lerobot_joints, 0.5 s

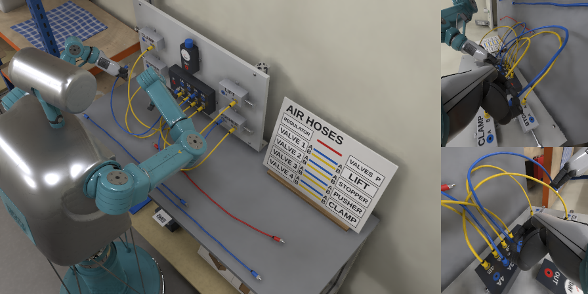R joints 77 -1 -68 88 36 -84 -28, 544 82 187, 63 -32 -71, 10 94 -33, 0, tips 17 37 106, 19 54 108, 6 45 63. L joints 23 33 17 120 67 -91 -84, 497 331 187, 70 12 -70, -11 99 6, 0, tips 16 -35 107, 19 -50 108, 7 -45 63. Torso joints 301. Base. Camera -196 -887 1337, 46 45 -77, 70 -72 0
{"right_j1.pos": 76.9, "right_j2.pos": -0.8, "right_j3.pos": -67.8, "right_j4.pos": 87.9, "right_j5.pos": 36.5, "right_j6.pos": -83.7, "right_j7.pos": -27.6, "right_grip.pos": 0, "right_thumb_x.pos": 17.4, "right_thumb_y.pos": 36.6, "right_thumb_z.pos": 106.5, "right_index_x.pos": 18.8, "right_index_y.pos": 53.7, "right_index_z.pos": 108.4, "right_middle_x.pos": 6.2, "right_middle_y.pos": 45.2, "right_middle_z.pos": 62.9, "left_j1.pos": 22.8, "left_j2.pos": 32.8, "left_j3.pos": 16.9, "left_j4.pos": 119.6, "left_j5.pos": 66.7, "left_j6.pos": -90.6, "left_j7.pos": -83.8, "left_grip.pos": 0, "left_thumb_x.pos": 16.5, "left_thumb_y.pos": -34.7, "left_thumb_z.pos": 106.6, "left_index_x.pos": 19.2, "left_index_y.pos": -50.5, "left_index_z.pos": 108.3, "left_middle_x.pos": 6.7, "left_middle_y.pos": -45.4, "left_middle_z.pos": 62.6, "t1.pos": 300.7, "forward.pos": 0.0, "left.pos": 0.0, "turn_left.pos": 0.0}

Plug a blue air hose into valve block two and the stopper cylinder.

{"right_j1.pos": 82.0, "right_j2.pos": -3.3, "right_j3.pos": -74.2, "right_j4.pos": 77.7, "right_j5.pos": 44.6, "right_j6.pos": -75.7, "right_j7.pos": -26.5, "right_grip.pos": 0, "right_thumb_x.pos": 17.8, "right_thumb_y.pos": 42.5, "right_thumb_z.pos": 103.5, "right_index_x.pos": 19.5, "right_index_y.pos": 48.5, "right_index_z.pos": 105.4, "right_middle_x.pos": 6.2, "right_middle_y.pos": 45.2, "right_middle_z.pos": 63.1, "left_j1.pos": 38.8, "left_j2.pos": 33.6, "left_j3.pos": 2.6, "left_j4.pos": 92.4, "left_j5.pos": 63.5, "left_j6.pos": -93.3, "left_j7.pos": -87.1, "left_grip.pos": 0, "left_thumb_x.pos": 18.5, "left_thumb_y.pos": -45.3, "left_thumb_z.pos": 101.6, "left_index_x.pos": 21.2, "left_index_y.pos": -39.8, "left_index_z.pos": 100.7, "left_middle_x.pos": 6.7, "left_middle_y.pos": -45.4, "left_middle_z.pos": 62.5, "t1.pos": 300.4, "forward.pos": 0.0, "left.pos": 0.0, "turn_left.pos": 0.0}
